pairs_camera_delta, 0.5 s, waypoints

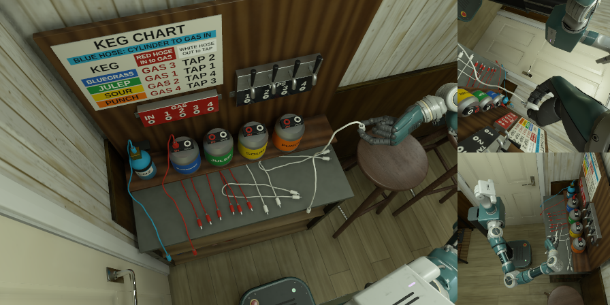R 380 -67 875, -83 -15 54, -33 91 -25, 10, tips 13 33 124, 23 57 125, 7 59 125, -10 43 56, -22 42 51. Base. Camera 2057, 0 -42 -91

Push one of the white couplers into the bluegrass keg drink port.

position x=-5 y=-43 z=-75 rotation rx=+1.9 ry=+4.5 rz=+0.2 grip=-10 thumb thumb_x=+5 thumb_y=+25 thumb_z=-10 index index_x=-2 index_y=-14 index_z=-6 middle middle_x=-1 middle_y=-13 middle_z=-7 ring ring_x=+0 ring_y=+0 ring_z=+0 little little_x=+0 little_y=+0 little_z=+0 | base forward=+0 left=+0 turn_left=+0.0
